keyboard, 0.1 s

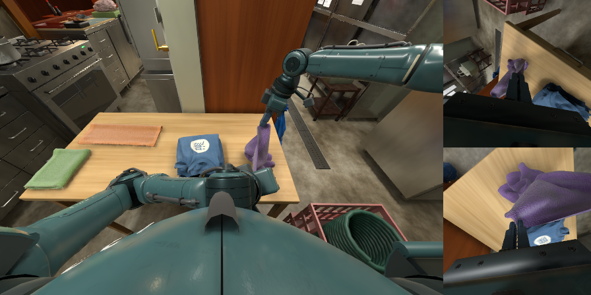R 153 346 426, -22 97 3, -29 -3 -96, 4. L 97 360 191, 42 76 50, -86 51 -5, 2. Base. Head 0 49. Camera 1328, 0 75 66, 100 0 0

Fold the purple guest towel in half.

R> d8 r10 s2 e3 L> a2 r9 w1 i1 e3 j3 x2
